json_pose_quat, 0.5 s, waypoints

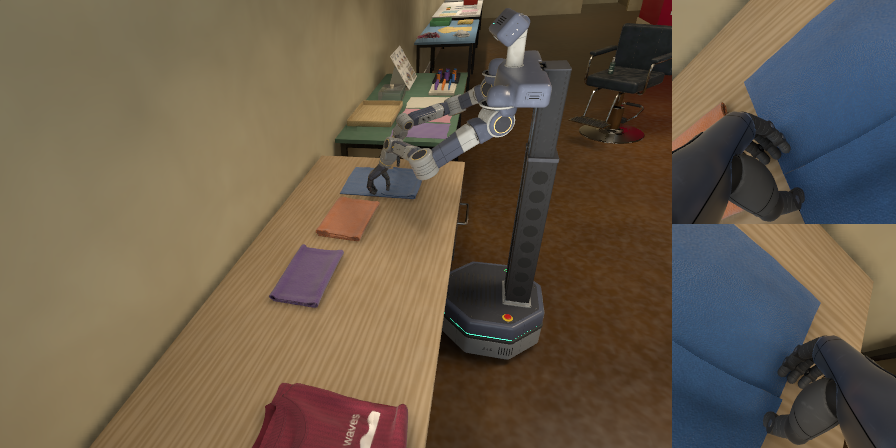R 547 -186 852, -23 0 -97, 97 -1 -23, 44, tips 15 17 125, 21 77 125, 4 76 125, -13 76 122, -28 79 109. L 547 79 853, -23 -1 -97, -97 0 23, 44, tips 15 -18 124, 21 -76 125, 4 -76 125, -13 -77 122, -28 -79 109. Base. Camera 145 1799 1801, 30 -79 -54, -95 -30 -9
{"right": {"position": [0.547, -0.186, 0.852], "rotation": [0.080, -0.705, -0.700, 0.082], "gripper": 0.044, "thumb": [0.015, 0.017, 0.125], "index": [0.021, 0.077, 0.125], "middle": [0.004, 0.076, 0.125], "ring": [-0.013, 0.076, 0.122], "little": [-0.028, 0.079, 0.109]}, "left": {"position": [0.547, 0.079, 0.853], "rotation": [0.083, 0.702, -0.703, -0.079], "gripper": 0.044, "thumb": [0.015, -0.018, 0.124], "index": [0.021, -0.076, 0.125], "middle": [0.004, -0.076, 0.125], "ring": [-0.013, -0.077, 0.122], "little": [-0.028, -0.079, 0.109]}, "base": [0.000, 0.000, 0.000]}

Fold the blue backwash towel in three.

{"right": {"position": [0.541, -0.185, 0.878], "rotation": [0.050, -0.705, -0.705, 0.050], "middle": [0.004, 0.077, 0.125], "ring": [-0.012, 0.076, 0.122], "little": [-0.028, 0.079, 0.110]}, "left": {"position": [0.542, 0.079, 0.879], "rotation": [0.050, 0.705, -0.706, -0.048], "thumb": [0.015, -0.017, 0.125], "middle": [0.004, -0.077, 0.126]}}
